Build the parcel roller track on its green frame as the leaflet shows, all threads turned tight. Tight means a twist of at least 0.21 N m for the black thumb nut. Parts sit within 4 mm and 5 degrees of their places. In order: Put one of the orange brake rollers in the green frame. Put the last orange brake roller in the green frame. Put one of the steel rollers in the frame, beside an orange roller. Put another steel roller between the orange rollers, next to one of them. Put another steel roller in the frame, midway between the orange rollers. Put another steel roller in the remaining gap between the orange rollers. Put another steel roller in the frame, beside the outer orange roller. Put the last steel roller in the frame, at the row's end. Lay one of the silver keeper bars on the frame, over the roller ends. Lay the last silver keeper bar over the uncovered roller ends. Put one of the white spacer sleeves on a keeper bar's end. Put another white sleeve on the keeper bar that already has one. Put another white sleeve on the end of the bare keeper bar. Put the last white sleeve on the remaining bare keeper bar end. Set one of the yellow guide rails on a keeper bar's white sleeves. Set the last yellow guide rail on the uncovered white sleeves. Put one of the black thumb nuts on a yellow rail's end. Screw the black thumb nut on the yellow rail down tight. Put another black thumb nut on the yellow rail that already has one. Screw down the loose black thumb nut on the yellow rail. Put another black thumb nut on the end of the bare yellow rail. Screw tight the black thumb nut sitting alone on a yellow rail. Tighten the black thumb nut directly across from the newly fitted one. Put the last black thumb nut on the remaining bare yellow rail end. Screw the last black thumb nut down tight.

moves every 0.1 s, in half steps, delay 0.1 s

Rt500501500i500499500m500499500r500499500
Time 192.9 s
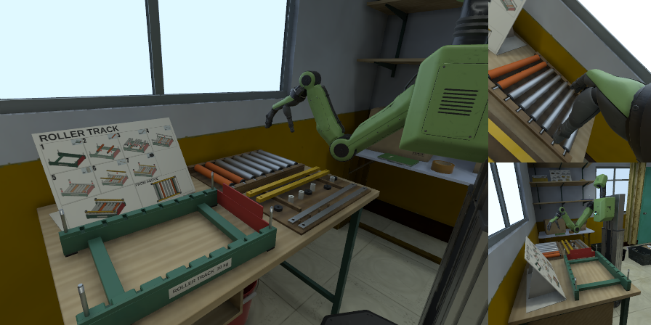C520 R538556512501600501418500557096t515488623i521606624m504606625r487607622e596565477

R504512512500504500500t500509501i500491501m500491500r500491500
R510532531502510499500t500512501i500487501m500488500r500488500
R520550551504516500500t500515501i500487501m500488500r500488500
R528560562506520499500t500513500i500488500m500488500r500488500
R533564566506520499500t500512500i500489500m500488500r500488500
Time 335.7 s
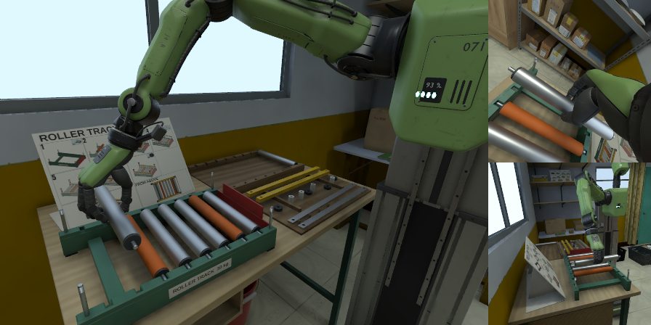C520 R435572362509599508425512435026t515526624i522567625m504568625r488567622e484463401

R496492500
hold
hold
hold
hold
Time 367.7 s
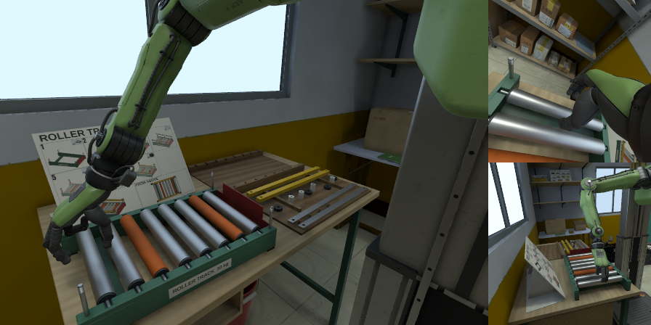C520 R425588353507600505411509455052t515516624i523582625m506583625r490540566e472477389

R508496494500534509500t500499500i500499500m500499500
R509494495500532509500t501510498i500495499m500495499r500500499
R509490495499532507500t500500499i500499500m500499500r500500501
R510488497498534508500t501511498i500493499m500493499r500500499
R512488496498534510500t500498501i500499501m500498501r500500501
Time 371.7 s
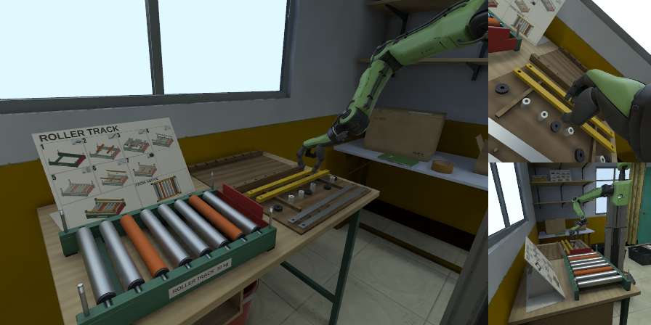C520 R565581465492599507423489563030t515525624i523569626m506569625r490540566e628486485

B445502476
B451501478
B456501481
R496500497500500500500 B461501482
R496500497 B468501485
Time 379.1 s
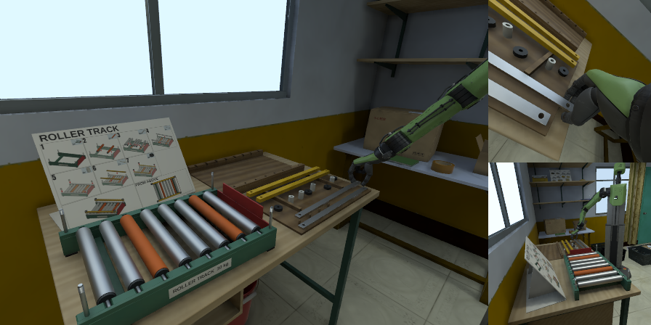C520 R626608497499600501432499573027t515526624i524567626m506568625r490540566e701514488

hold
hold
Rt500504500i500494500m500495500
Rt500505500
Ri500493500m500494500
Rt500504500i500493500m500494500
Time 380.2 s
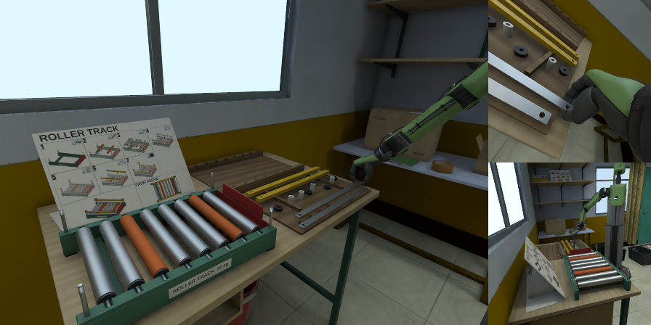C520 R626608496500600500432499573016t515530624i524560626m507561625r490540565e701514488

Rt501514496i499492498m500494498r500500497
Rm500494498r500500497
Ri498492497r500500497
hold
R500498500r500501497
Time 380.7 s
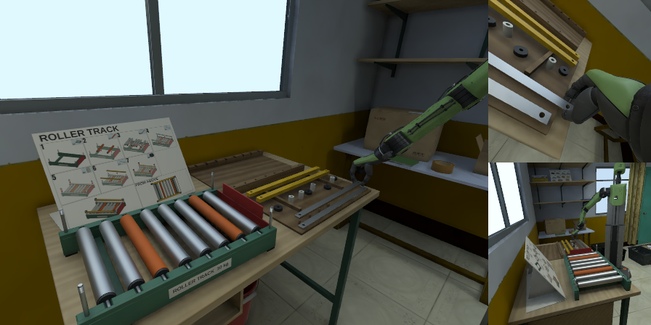C520 R626608496499600500432499573015t515530624i524560626m506560625r490540560e701514488

R500488500
R500476500
R500472500503500501500r500501498
R496472502503498501500
R490482510504496500500
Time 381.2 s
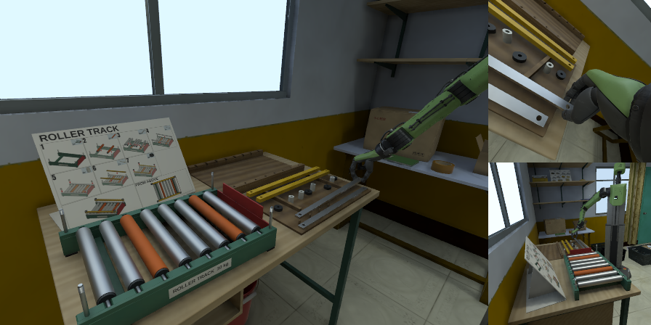C520 R625603497499600502432498573015t515530624i524560626m506560625r490542557e700510491

R483494516508496498500r500501499
R482504514506496499500
R489508508504496498500
R493506504
hold
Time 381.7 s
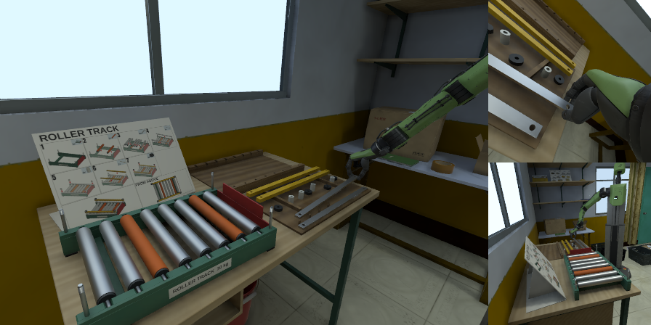C520 R622603500500600506429495570015t515530624i524560626m506561625r490543555e698511491

hold
R500498500
Rt501510497i499494498m500496498
Rt500503499i500498499m500498499
Rt500499500i500501500m500501500
Rt500498500i500502500m500502500
Rt500497500i500503500m500503500
Rt500496500i500504500m500504500
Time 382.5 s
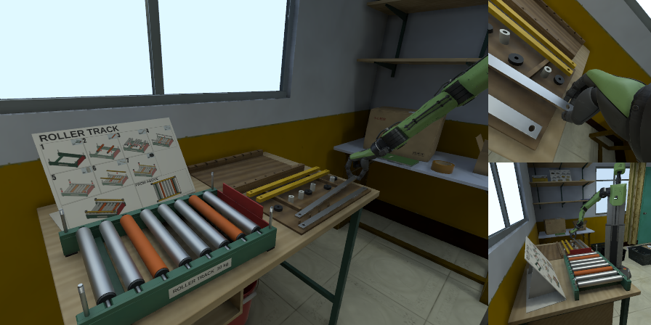C520 R622603500500600506429495570020t514528624i524562626m506562626r490543555e698511491

Rt500495500i500508500m500507500r500498505
Rt501498500i500506500r500499505
Rr500499505
Rr500499506
hold
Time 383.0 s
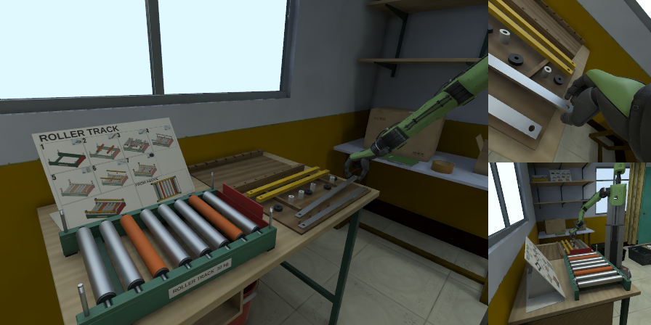C520 R622603500500600506429495570031t515524624i524570626m507570626r490541561e698511491

hold
R500484500501500502500r500500502
R502470499r500500501
R513470491501506502500
R528476481500514500500
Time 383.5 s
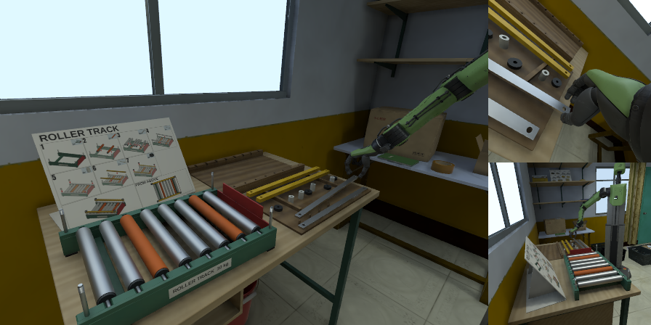C520 R622599500499600507429494571031t515524624i524570626m507570626r490540566e697507493

R540486472499520498500
R545498469496524497500
R541504471496522497500
R533504476498516496500
R519502485499510498500
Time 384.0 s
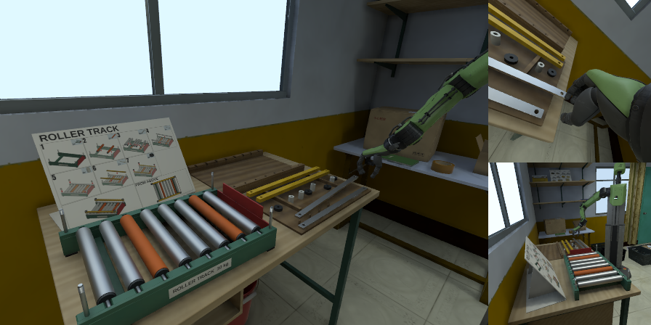C520 R632596493501600505444497583031t515524624i524570626m507570626r490540566e701505494

hold
hold
R500502500
B501500501
B509500511
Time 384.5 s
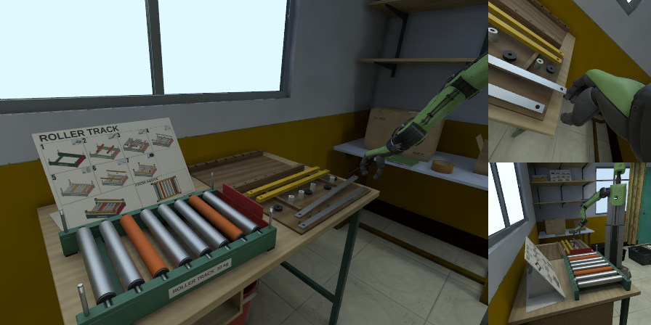C520 R634597492502600505446497584031t515524624i524570626m507570626r490540566e702506493

B524501527
B539501543
R486502494 B548502552
B549502555
B543502548
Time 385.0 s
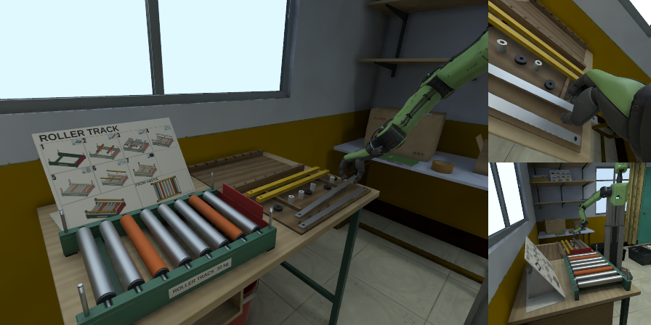C520 R602597475501600505435497576031t515524624i524570626m507570626r490540566e675506487

B531501534
B514500515
R510498506
hold
hold
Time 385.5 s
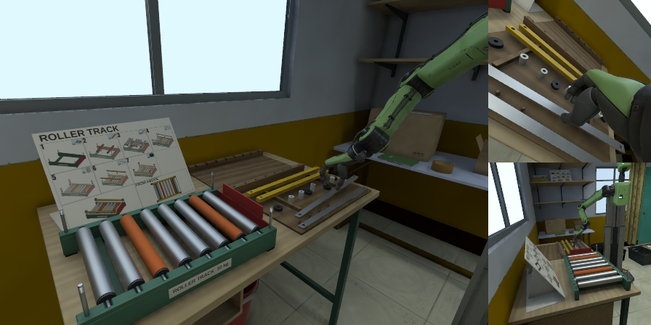C520 R585597463501600505429497571031t515524624i524570626m507570626r490540566e651506479

hold
hold
hold
hold
R504510503499500498500
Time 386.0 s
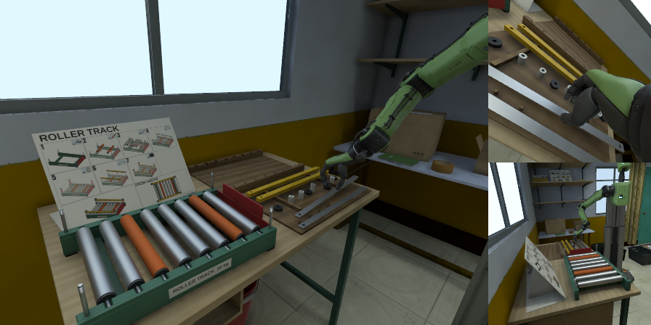C520 R585597463501600505429497571031t515524624i524570626m507570626r490540566e651506479

R501524502496500497500
R500530500496500497500
R500530500496500497500
R502526499
R500520500499500498500
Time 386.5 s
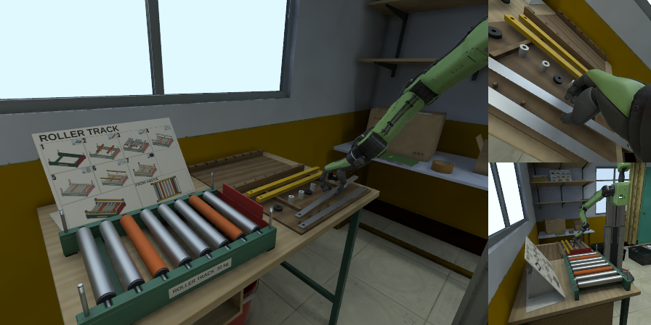C520 R586604463503600502429500571031t515524624i524570626m507570626r490540566e654511476

R500510500
R500504500
hold
hold
hold
Rt500505500i500494500m500494500
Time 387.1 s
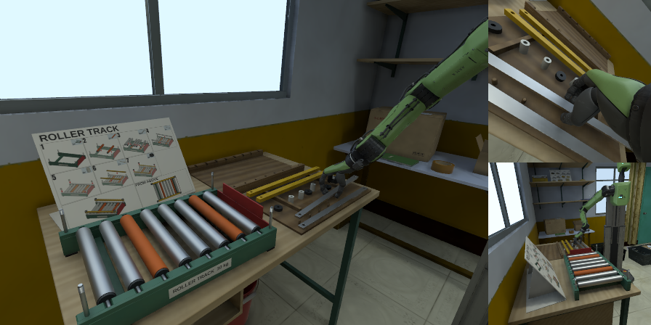C520 R586606463504600502429501571031t515524624i524570626m507570626r490540566e655514474

hold
Rt500505500i500494500m500494500
Rt500504500i500494500m500494500
Rt500504500i500494500m500494500
Rt499500500i500498500m500499500
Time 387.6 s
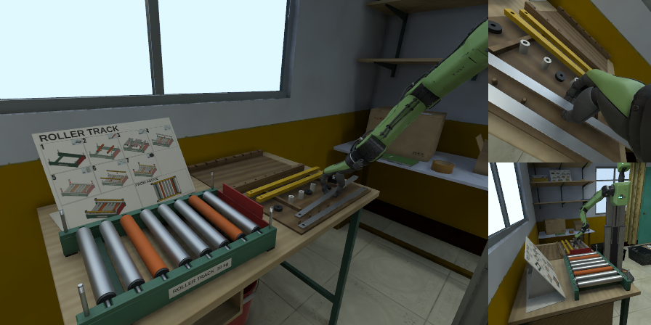C520 R586606463504600502429501571018t515529625i524562626m507562626r490540566e655514474

Rt500508497i499496498m499496497r500500499
Rt501517495i498493497m499493496r500500497
Rt502522492i498490496m499490495
Rt502521493r500500497
Ri499489497m500490496r500500497
hold
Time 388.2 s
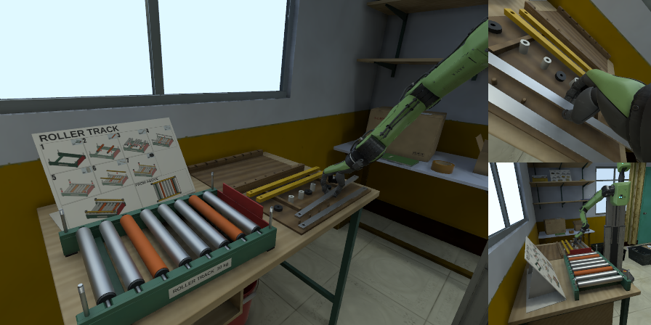C520 R586606463504600502429501571015t515531624i524561625m506561625r490540562e655514474

Ri498489496r500500497
hold
Rr500501497
R500488500
R499468498502500504500
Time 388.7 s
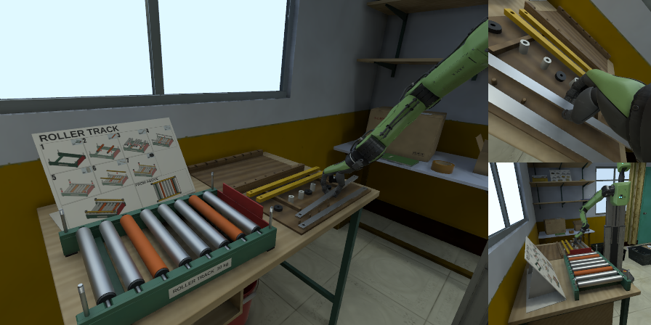C520 R586606464504600502429501571015t515531624i523560625m507561625r490541558e655514474

R484456488505500504500t502521493r500501499
R463452472506498506500
R441454457504498507500
R428458450504498507500r500501499
R426460446503498505500
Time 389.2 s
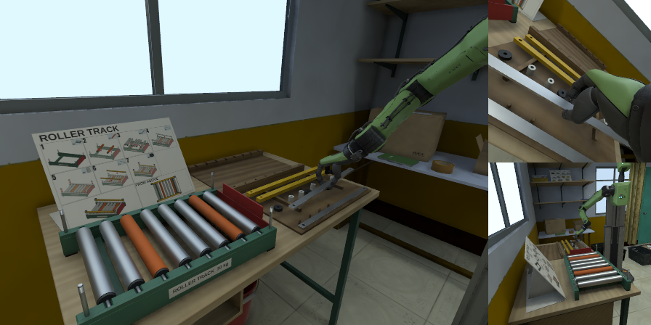C520 R576594457498600506429495570015t515531624i523560625m507561625r490542557e650512476

R428456445502498504500
R430452444502498504500
R433448443
R438446442499496503500
R440442443
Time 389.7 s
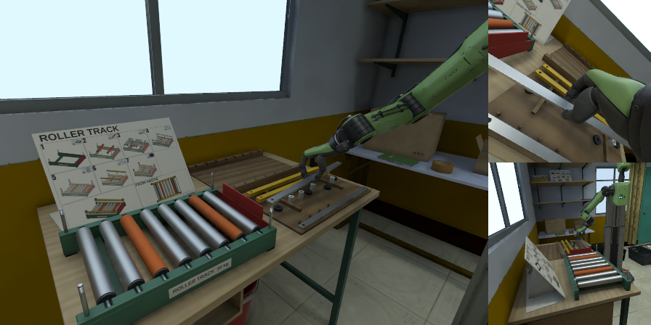C520 R557582442495600507428492568015t515531624i523560625m507561625r490543556e640525464

R443442444498494501500
R447446442497494499500
R459470452495494498500
R476514472494496497500
R493534490495498496500
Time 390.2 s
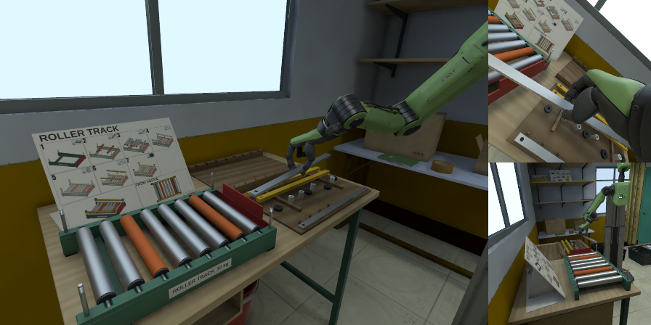C520 R543571428496600504424494565015t515531624i523560625m507561625r490543556e628532451

hold
R500502500
hold
hold
B502500499
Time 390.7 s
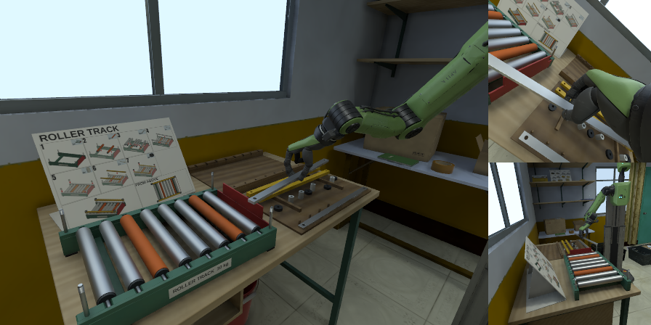C520 R543575427498600502424497565015t515531624i523560625m507561625r490543556e627534448

B508500498
R500500500 B516500497
B524500496
B532500495
B540500494
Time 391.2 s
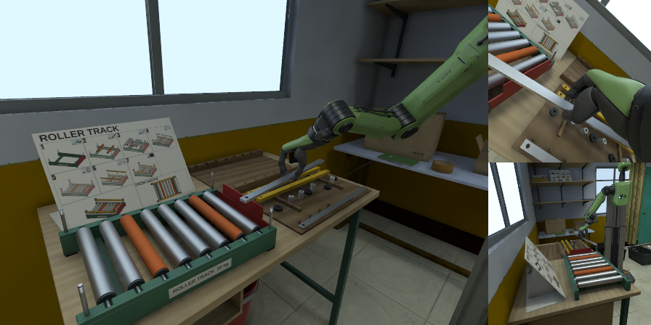C520 R537575426497600502425497566015t515531624i523560625m507561625r490543556e623534446

B547500492
B553500490
B559500488
B563499486
B565499485
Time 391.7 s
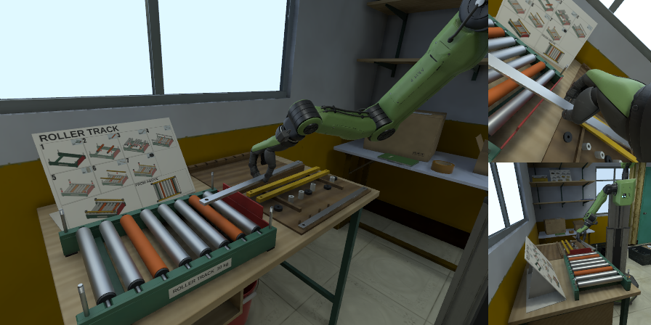C520 R512575421497600502427497568015t515531624i523560625m507561625r490543556e601534438

B568499486
B570499486
B571499485
B570499486
B567499486
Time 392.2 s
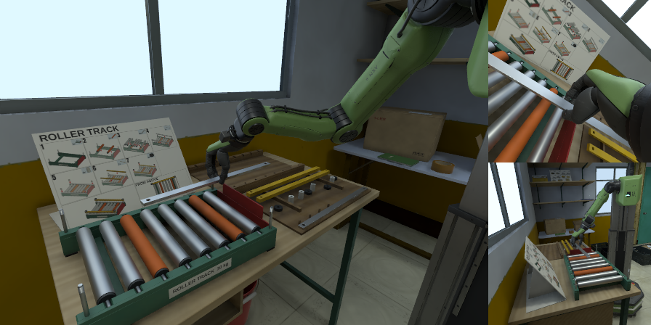C520 R481575416498600502431497572015t515531624i523560625m507561625r490543556e570534428

B565499486
B561499487
B556499489
B551500490
B545500492
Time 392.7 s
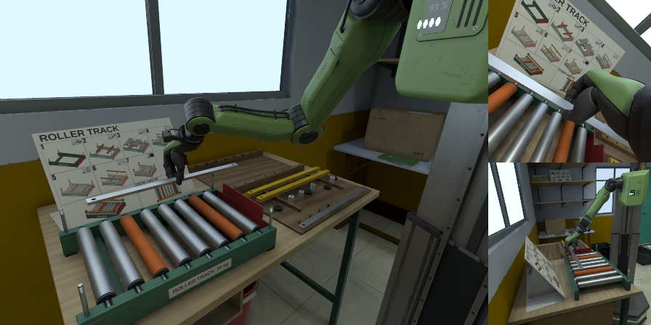C520 R452575413498600503435497576015t515531624i523560625m507561625r490543556e542534420

B538500491
B530500492
B522500495
Rt503521493i499490497 B513500497
hold
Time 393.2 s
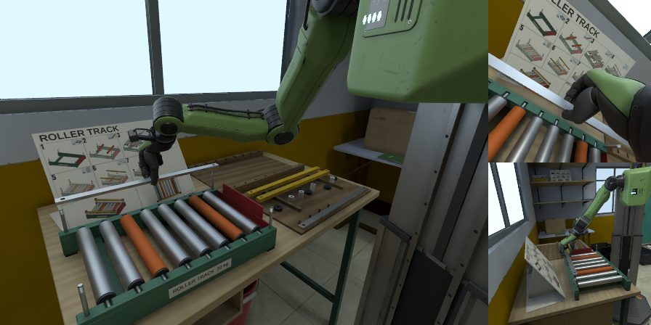C520 R437575411498600503437497577015t515531624i524560625m507561625r490543556e525534416

hold
hold
hold
hold
hold
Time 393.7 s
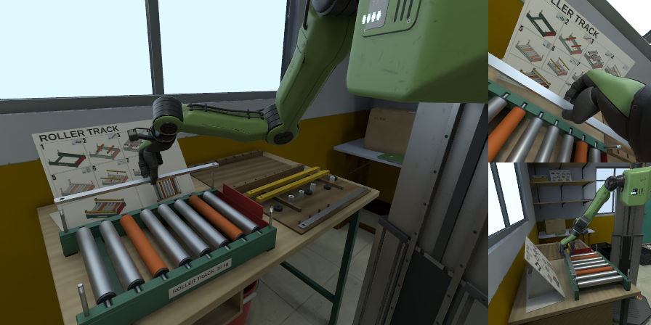C520 R437575412498600503437497577015t516531624i524561626m507561625r490543556e524534416

hold
hold
R501508493497500499500
R498516488
R499512489497498499500
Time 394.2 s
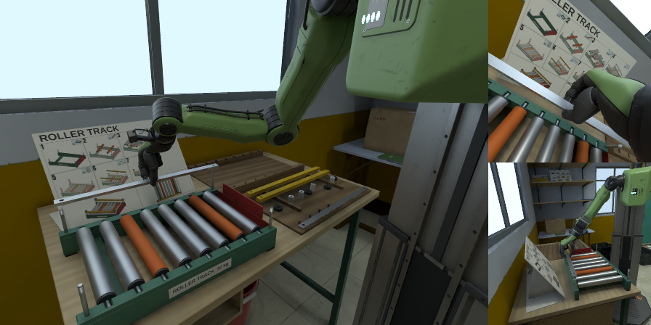C520 R437576411498600501437498577015t516531624i524561626m507561625r490543556e524534416

hold
hold
hold
R499504498498502501500
R497510499497502499500
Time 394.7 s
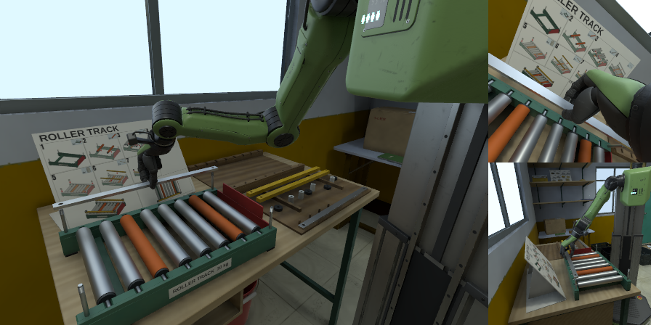C520 R437577410498600501436499577015t516531624i524561626m507561625r490543556e525535415

R499514498
R499512498
R500508500
hold
R501500497500500500500
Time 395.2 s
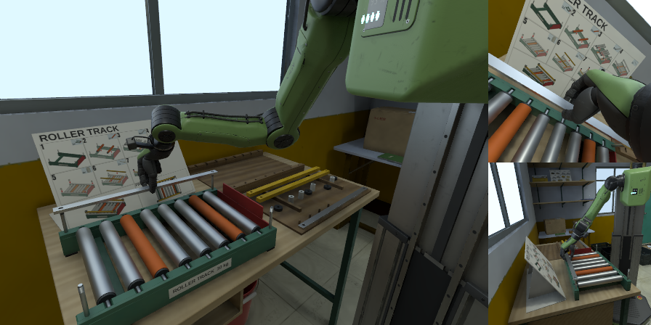C520 R437580410499600499437500577015t516531624i524561626m507561625r490543556e525536414

hold
hold
hold
R500510500499500498500
R500524500496500497500
R499532498
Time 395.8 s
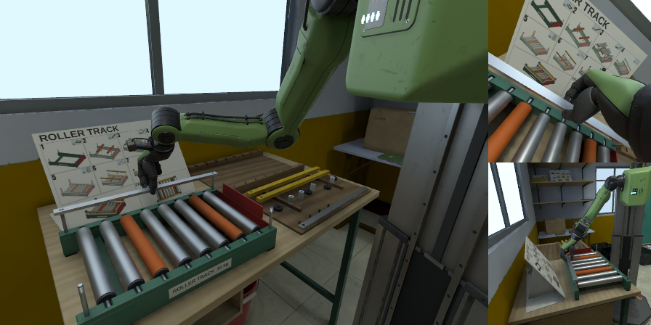C520 R437582410500600498437501577015t516531624i524561626m507561625r490543556e525536413

R500532500496500497500
R500532500496500497500
R500532500496500497500
R500528500
R500520500497500499500
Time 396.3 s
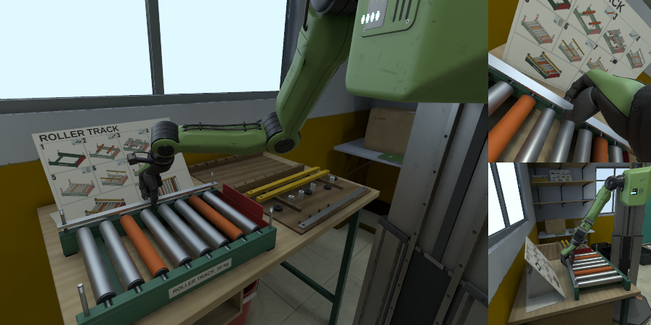C520 R437592410503600495437505577015t516531624i524561626m507561625r490543556e525538410

R500510500
hold
hold
R502502499t502516495i498492497m499493497
Rt501505499i499497499m500497499
Rt500499500i500501500m500501500
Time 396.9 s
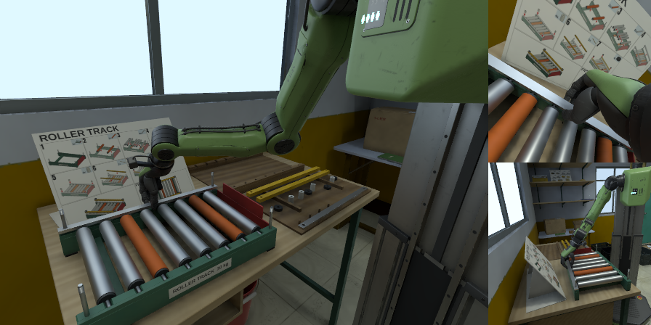C520 R437594410502600495437506577015t516531624i524561626m506561625r490543556e524539409

Rt500498500i500502500m500502500
Rt500497500i500503500m500504500
Rt500497500i500504500m500504500
Rt500496500i500507500m500506500r500498504
Rt500498500i500505500m500504500r500499505
